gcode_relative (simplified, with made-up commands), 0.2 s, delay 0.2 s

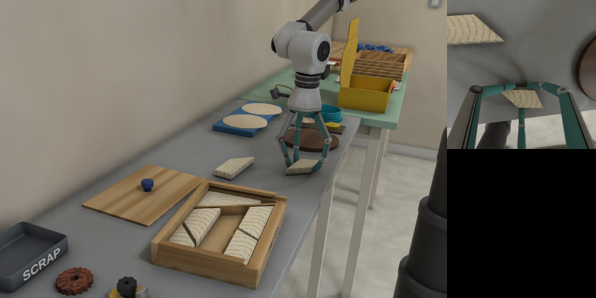R 355 -197 19, 0 0 -100, -59 -81 0, 47, tips 0 -22 200, 19 10 199, -40 24 200. Base. Camera 97 818 463, 39 -84 -37, -90 -43 4

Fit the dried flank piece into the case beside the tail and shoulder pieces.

G91 G1 X0.0 Y0.0 Z0.0 A0.0 B0.0 C0.0 S28.1
M100 (index) 2.1 0.8 0.4
M100 (middle) 4.3 -3.3 -0.9
